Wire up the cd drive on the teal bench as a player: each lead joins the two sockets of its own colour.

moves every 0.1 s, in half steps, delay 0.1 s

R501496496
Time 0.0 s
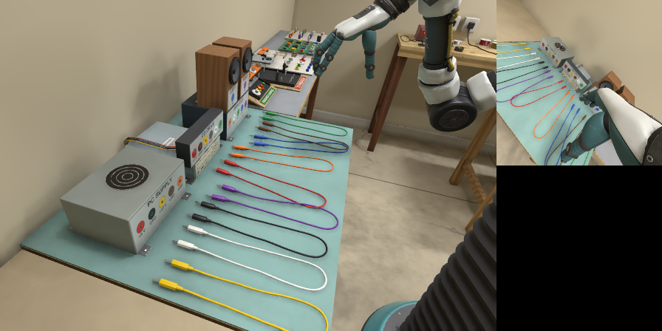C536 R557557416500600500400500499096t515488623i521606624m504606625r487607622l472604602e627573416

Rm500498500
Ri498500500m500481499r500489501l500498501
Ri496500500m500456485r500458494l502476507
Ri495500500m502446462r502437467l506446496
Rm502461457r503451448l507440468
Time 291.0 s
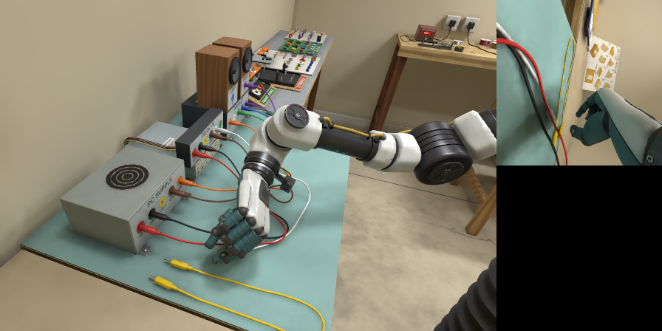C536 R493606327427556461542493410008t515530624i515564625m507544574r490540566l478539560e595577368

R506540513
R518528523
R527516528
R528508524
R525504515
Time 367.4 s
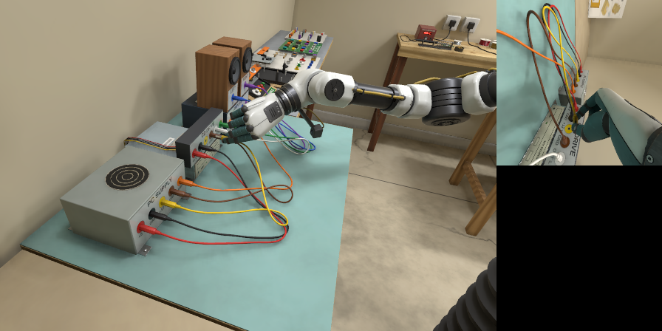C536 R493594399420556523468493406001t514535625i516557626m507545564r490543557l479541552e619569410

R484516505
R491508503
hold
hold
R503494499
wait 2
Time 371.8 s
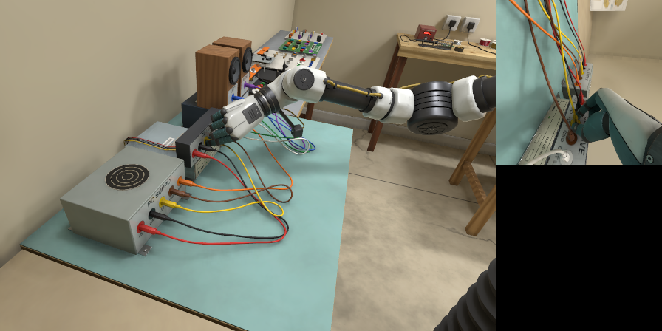C536 R484597402422558522468493406000t514537624i517556626m507545563r490543556l478542551e606569400

R491494501
R492492504
R492494506
R494496506
R492498506
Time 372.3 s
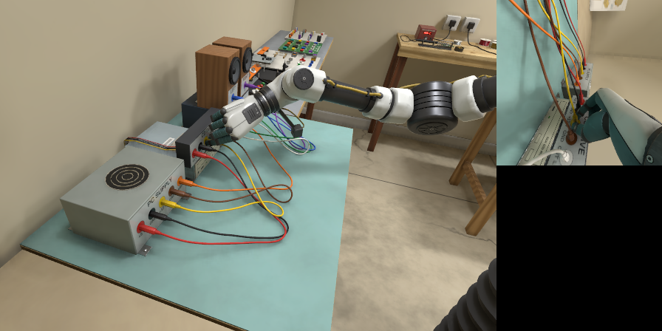C536 R484597402422559522468493406000t514537624i517556626m507545563r490543556l478542551e606569400

R491500503
R491498503
R491496503
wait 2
R496496501t501514495i502485494
R500496500t500499500i500499500
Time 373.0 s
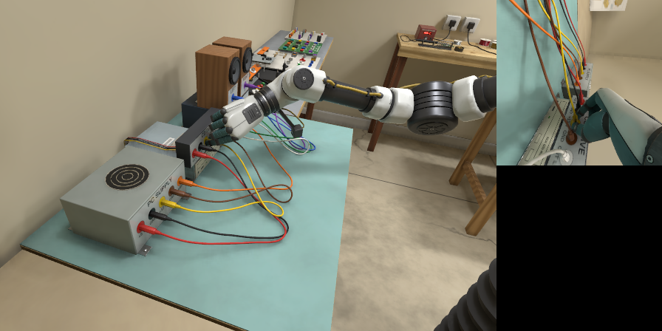C536 R484597402422558522468492406000t514537624i517556626m507545563r490543556l478542551e605569400

Rt500498500i500502500
R500494500t500496500i500504500
R508484496t500490500i499510499m500500502r500499502l500499501
R520472492t500480500i499519498m500498506r501496504l501498505
R537460483t501486500i499514499m500499504r500499505l500499503
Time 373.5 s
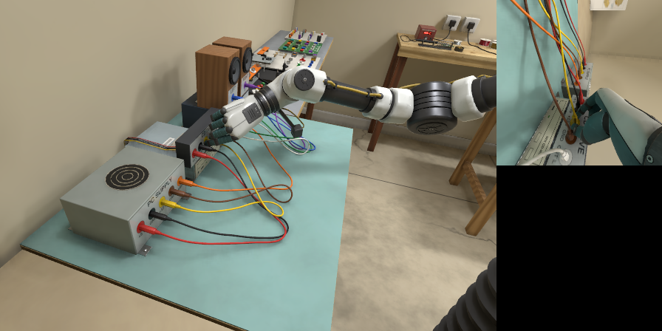C536 R484596402422558523468493406007t514532624i516562626m507545563r490543556l478542551e607569401

R551454473i499506500m499499507r500499503l501498503
R566460454499500497500t501499501m499500506r500501504l501498503
R577472439t500501501
R582484430497498495500m500500502r500501503l500500502
R582488430497498495500t500501500m500500501r500500502l500500502
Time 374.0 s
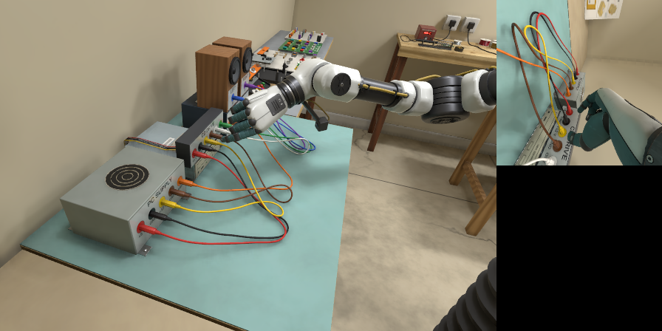C536 R498588393422559523467493406026t515518625i515575625m506543573r490541563l479538557e621567412

R580490432498500493500
R580490430496500492500r500499501l500500501
R580490432496498492500r500499501
R577490433496498492500
R568492440498500493500
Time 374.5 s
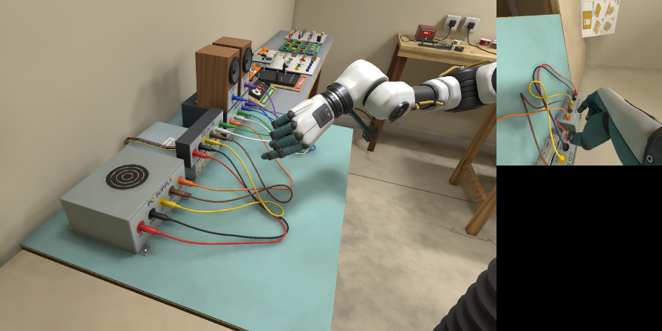C536 R519586376426564520468493406025t515519625i515575625m506543574r490541565l478538559e634563420

R559492448
R545494460499500497500
R528496473
R513498485
R504498493
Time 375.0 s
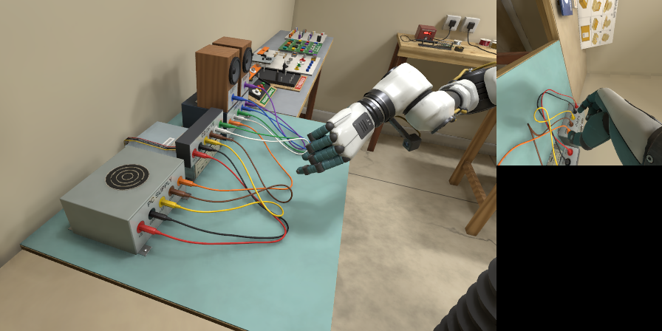C536 R533584364428566520468492406025t515519625i515575625m506543574r490540566l478538559e641565420

hold
R499498496
hold
hold
hold
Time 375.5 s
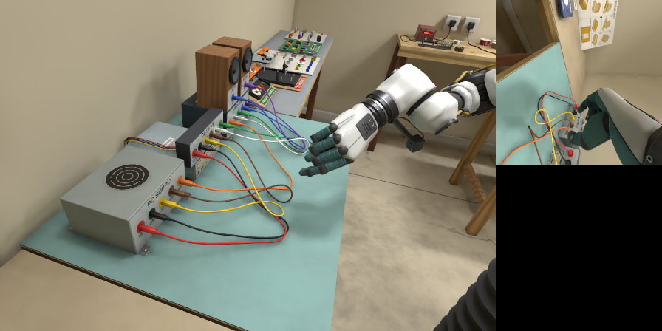C536 R534585364428567519468492406025t515519625i515575625m506543574r490540566l478538559e641566419

hold
R497498497
R497500497
hold
R499498496
hold
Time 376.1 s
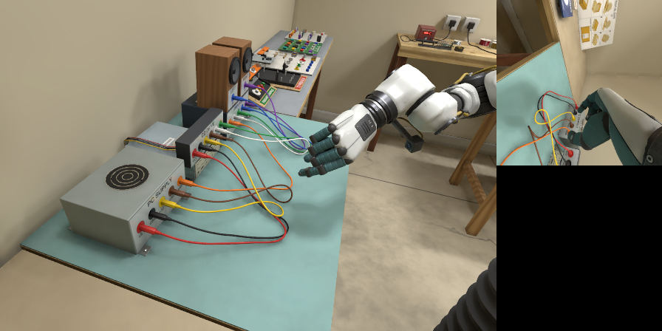C536 R534585364428567519468492406025t515519625i515575625m506543574r490540566l478538559e641567418

hold
hold
hold
hold
hold
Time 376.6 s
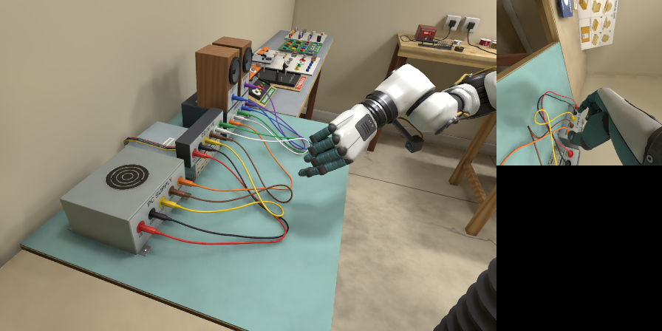C536 R534585364428567519468492406025t515519625i515575625m506543574r490540566l478538559e641567418

hold
hold
hold
hold
hold
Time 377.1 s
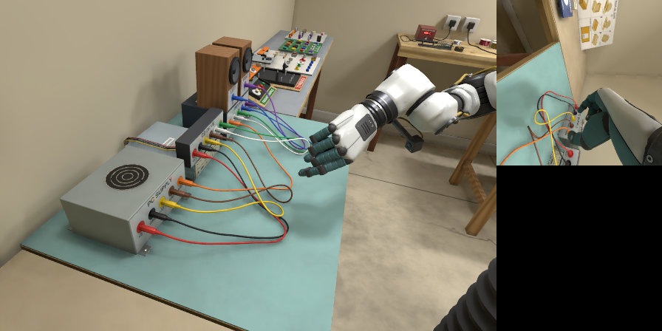C536 R534585364428567519468492406025t515519625i515575625m506543574r490540566l478538559e641567418

done
